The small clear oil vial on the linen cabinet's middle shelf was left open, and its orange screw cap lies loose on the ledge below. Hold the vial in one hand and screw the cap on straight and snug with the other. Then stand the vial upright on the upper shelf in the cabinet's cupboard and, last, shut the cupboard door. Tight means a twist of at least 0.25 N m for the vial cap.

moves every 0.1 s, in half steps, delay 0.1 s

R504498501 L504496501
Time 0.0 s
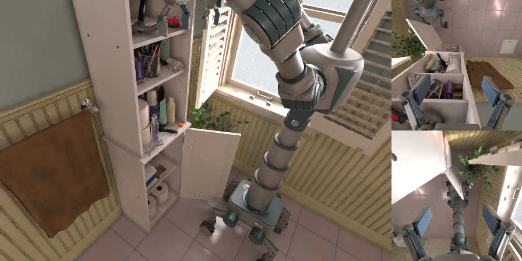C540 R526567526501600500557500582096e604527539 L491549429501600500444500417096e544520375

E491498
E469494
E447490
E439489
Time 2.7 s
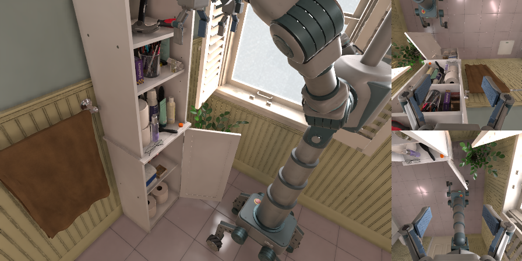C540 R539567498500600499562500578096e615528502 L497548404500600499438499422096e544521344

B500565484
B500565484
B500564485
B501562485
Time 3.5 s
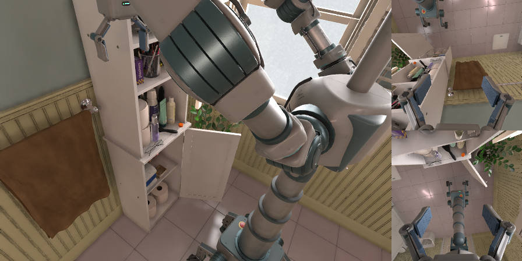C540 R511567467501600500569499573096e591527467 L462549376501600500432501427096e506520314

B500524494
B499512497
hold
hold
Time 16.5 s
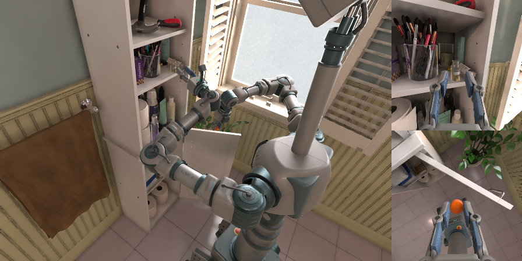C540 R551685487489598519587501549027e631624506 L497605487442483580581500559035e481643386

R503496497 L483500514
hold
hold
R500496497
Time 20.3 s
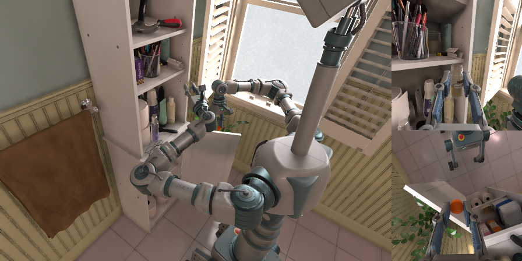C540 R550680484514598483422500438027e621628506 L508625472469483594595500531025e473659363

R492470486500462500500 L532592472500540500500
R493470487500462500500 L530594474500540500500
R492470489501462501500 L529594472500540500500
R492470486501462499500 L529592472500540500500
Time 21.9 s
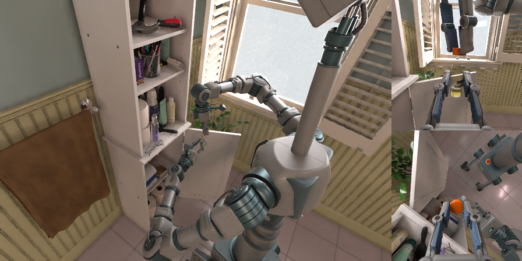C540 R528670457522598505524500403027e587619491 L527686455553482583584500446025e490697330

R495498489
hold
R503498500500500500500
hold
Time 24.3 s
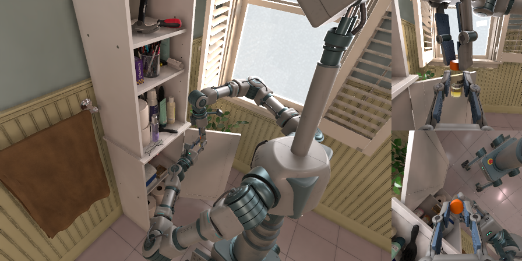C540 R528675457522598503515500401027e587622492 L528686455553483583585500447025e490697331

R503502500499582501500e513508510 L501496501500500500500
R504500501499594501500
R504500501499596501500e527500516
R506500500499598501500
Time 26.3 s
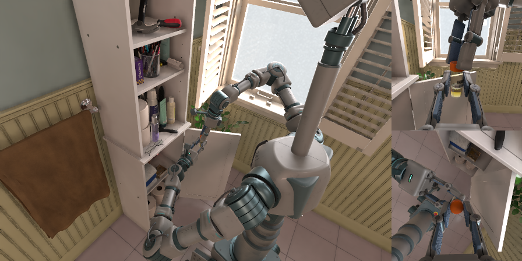C540 R529676457479598504519500598027e606601494 L528686455553483583585500447025e490697331

R500502497500598500500
R500502497500600500500
R500502497499600501500e458478465
R501502499499598501500
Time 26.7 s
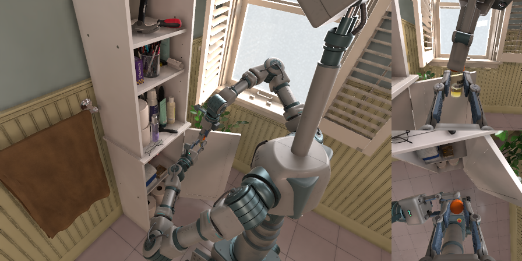C540 R528676456489598518585500552027e598595487 L527686455552483583585500447025e490697331

R501502499500596500500
R501504499500588500500e465490470
R500502500501574501500
R501502501501556501500
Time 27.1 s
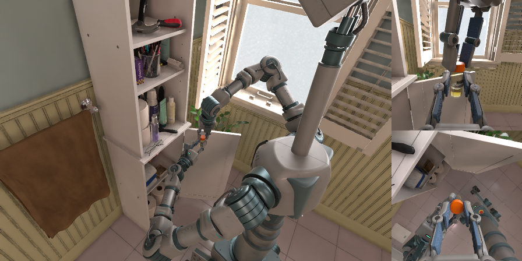C540 R528676456501598522600500496027e592592481 L528686455556483581583499444026e490696332

R503502503500534500500
R506502503500518500500
hold
hold
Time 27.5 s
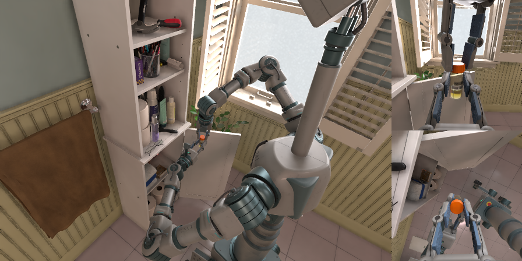C540 R528676456503598521599500484027e591591480 L528686455555483582583499444025e490696332

R504502504501508499513
hold
hold
hold
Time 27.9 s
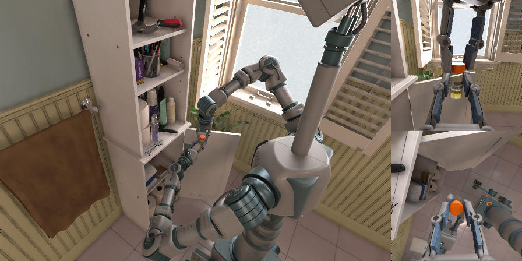C540 R528677456504598521598500482040e591592480 L528685455553483583584500446025e490697331

hold
hold
hold
R503490500
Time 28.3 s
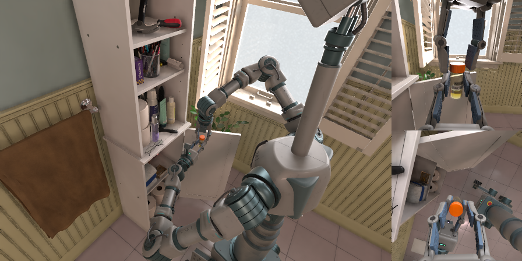C540 R528677456504598521598500480040e591592480 L528686455553483583585500447025e490697331

R503478500
R504464501499498501500 L499498501500498500500
R508456506499494501500 L494498506499494501500
R515460519497486503500 L483502511497484500500
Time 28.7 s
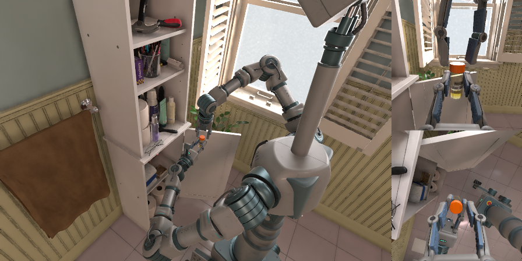C540 R528670457504598521598500482040e594590480 L527686456551483584586500448025e490697331

R521470530494478503500 L470504518494476497500
R528480540491470503500 L461506521493470498500
R532488547490466501460e560518542 L454508522493466498500
R533492549490464501500 L450510518493466498500
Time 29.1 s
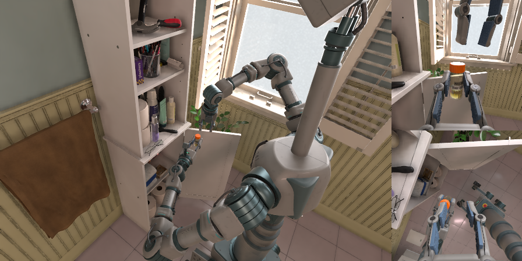C540 R533666463498599516600502500040e606591488 L520687459535486593593497464025e491697330

R533492546490464504500 L449510513492466497500
R532492547490464504500 L449508508492464497500
R532492547491464503500 L449510505493464498500
R532490547491464503500 L448512501493466498500
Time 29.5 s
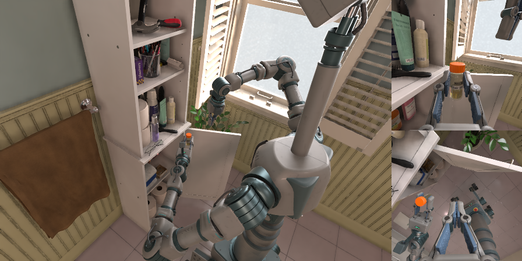C540 R539665474493599507596505526000e620598496 L508690462510491599599494489025e491697329

R533490546491464503500 L449512499494466497500
R533492546491464503500e549530519 L460520499496464499500
R532492547490464504500e545528515 L474532505499464501500
R532492547489464503500e538530513 L493546513501464504500
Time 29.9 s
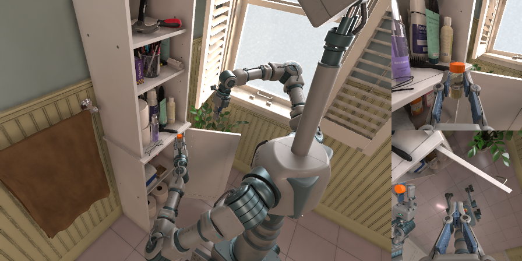C540 R546664484489599497586511551000e632605501 L498695462485495599599493515025e496702330

R533492546490464501500e534530512 L507556521504462507500
R533490546491464503500e528526509 L515560524504462507500
R533490546491464503500e524524507 L517562523504462507500
R530492546491464503500e518522507 L517564523504462507500e622550557
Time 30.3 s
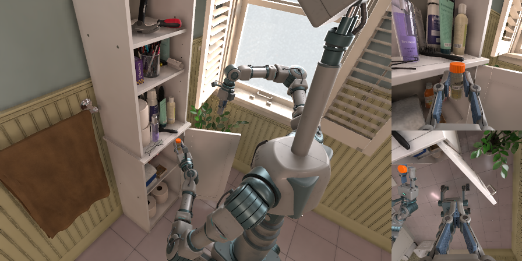C540 R553662495489598486569518570000e640610503 L499707467459492591591497541025e518717339

R530492546491464503500e514520506 L517564523506462506500e606532564
R530490546491464503500e508520506 L519564523506464506500
R530490543491464503500e504516504 L518560522504466507500
R530492543491462503500e499514504 L514548517503472506500
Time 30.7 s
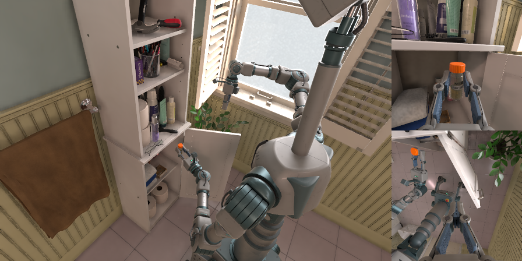C540 R560661505492597476547525585000e643614504 L502721472436486576577499564025e536722353

R530490543491464503500e496514504 L510534513503478503500
R528490540491468503500e491506503 L507516507501488501500
R524492533493472501500e490504501 L503504500
R515492519496480501500e489506503
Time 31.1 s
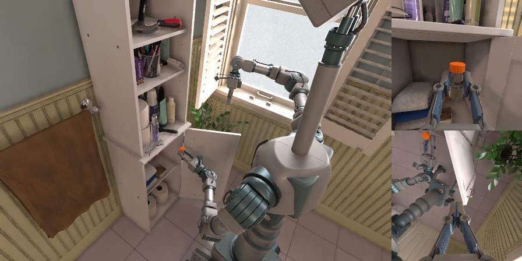C540 R566660515496594467524533591000e643616504 L504728475427483566567500574025e540721360

R507494507499488501500 L499498496500500500500
R503496503
R501496499501500499500
hold
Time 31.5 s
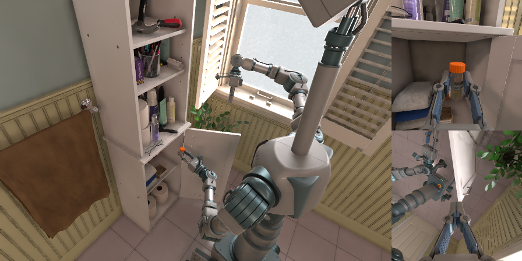C540 R568660518498594465516534592000e642617504 L504728475427483566567500574025e540721360

hold
hold
hold
R499496496
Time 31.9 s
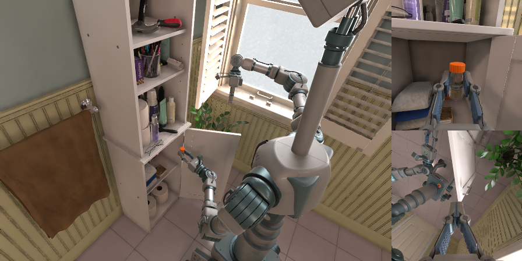C540 R568660517498594466517534592000e642617504 L504728475427483566567500574025e540721360

R497496494 L497496497
hold
hold
hold
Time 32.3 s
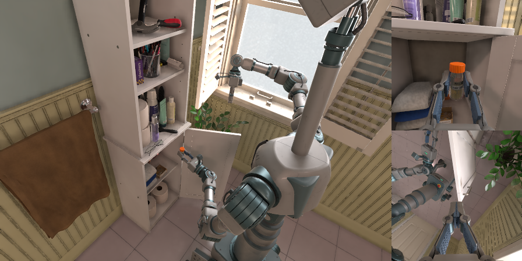C540 R567659517498594466517534592000e642617504 L504728475427483566567500574025e540721360

R500500497 L500500497
R500508497e493528507 L501508496e503506506
R500518497e493552513 L501518496e504520504
R500530497e493568513 L500530497e503534503
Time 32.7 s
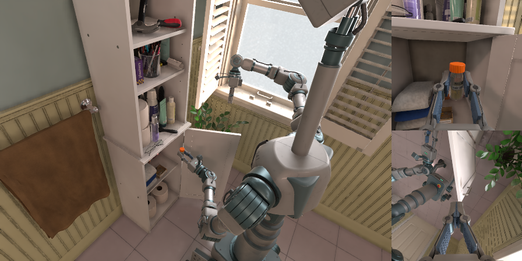C540 R567661517499594466517534593000e642622506 L504730474427483566567500574025e541723360

R499538499499500499500e491574514 L501538499e499542504
R499546499e491578514 L501546499500500500500e497544506
R500554497e494580514 L500554497e498544507
R500546497e494572511 L500548497e499544504
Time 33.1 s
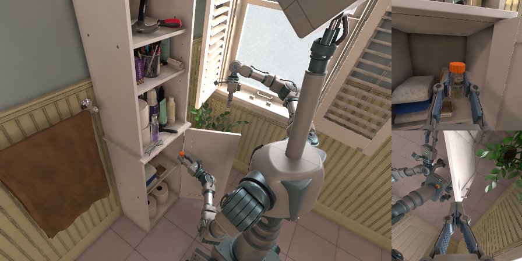C540 R567673517499594465517534592000e641638508 L504742474427483566567500574025e540732360

R500540497e494564511 L501540496e500546503
R500536497e493562510 L500536497499500499500e500546503
R500538497e493562510 L500538497e499544504
R500538497499500499500e493558510 L500536497e497542506
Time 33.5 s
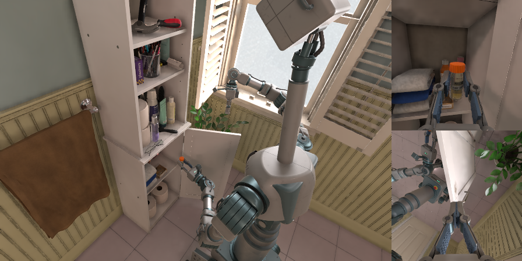C540 R567681517499594465517534592000e640652511 L504750474427485566567501574025e540742360

R501536496e493556510 L500536497e499542504
R500536497e493558510 L500538497e499544504
R500536497e493558510 L501536499e499544504
R500538497e493560510 L501538499e499544504
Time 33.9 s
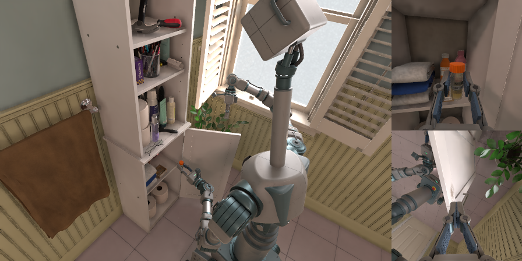C540 R567691517500594465517535592000e640664513 L504760474427485567567501574025e540752360

R500536497e493558510 L500534497e499544504
R500536497e493558510 L500534497e499544504
R500536497e493558510 L499536499e499544504
R501536496e493558510 L500538497e499544504
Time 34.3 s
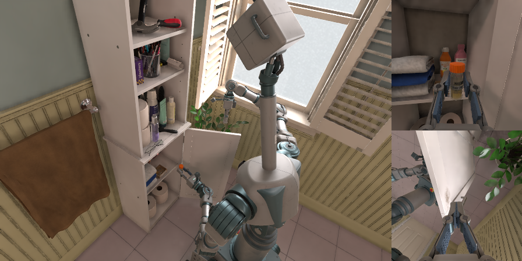C540 R567699517500594465517535592000e639676515 L504768474427485566567501574025e540762359

R501534496e493556510 L501534499e499544504
R500536497e494554511 L500534500e499544504
R500536497e496552510 L499536499e500544506
R500532497e496548510 L499532499501500501500e499544504
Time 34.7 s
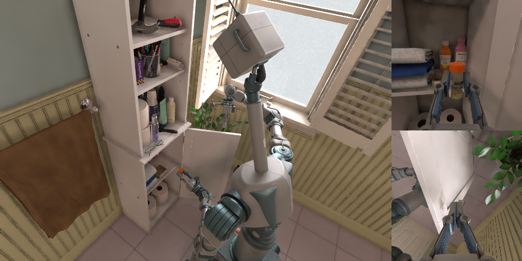C540 R567709517500594465517535592000e639688517 L504778474427485566567501574025e540771359

R501528496501500501500e497544508 L500528500e499544504
R501524496e496542510 L500524500e501544504
R501514496501500501500e494534508 L500512500503500500500e501536504
Le500520506
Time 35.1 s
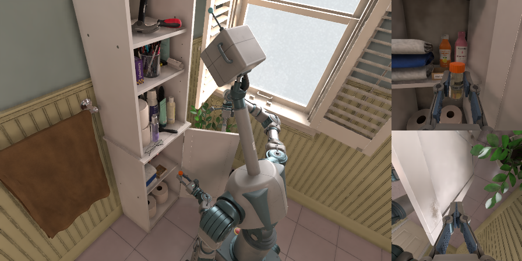C540 R567715517499594466517534592000e639696519 L504783474427484566567500574025e541780359

R501494496 L499494499503500503500
L500496497501500501500
R500500497500500500500
hold
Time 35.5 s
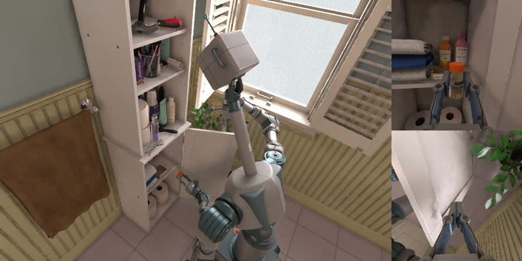C540 R567714517498594466517534593000e639696519 L504783474427482566567500574025e540781359

hold
L494500511
L488500531500498500500
L479502556
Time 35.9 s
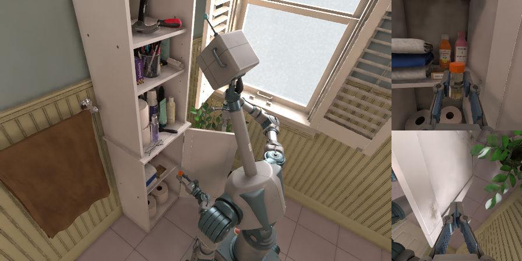C540 R567714517498594466517534593000e639696519 L503783476427482566567500574025e540781363

L471504576499498499500
L463504583499498499500
L458504580499498499500
L452502569
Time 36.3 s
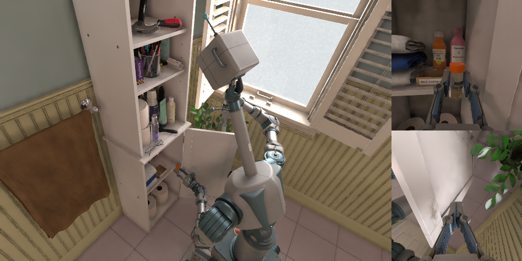C540 R567714517498594466517534593000e639696519 L496784493425482564565500576025e535776382

L448502556
L448504547500500497500
L454506539
L467508526
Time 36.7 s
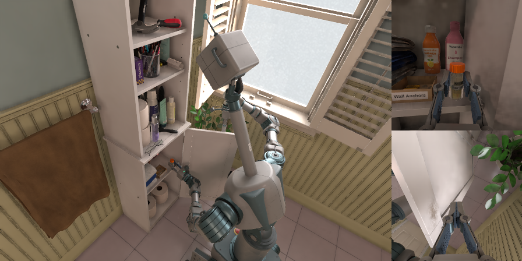C540 R567714517498594466517534593000e639696519 L485786505425482564565500576025e528768396

L481510512
L491510503
L499506499500500500512
hold
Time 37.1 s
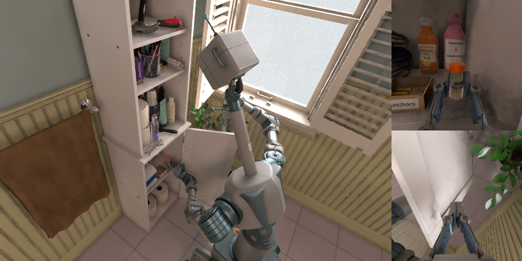C540 R567714517498594466517534593000e639696519 L482789508425482564565500576025e527765400

hold
hold
hold
L500496497
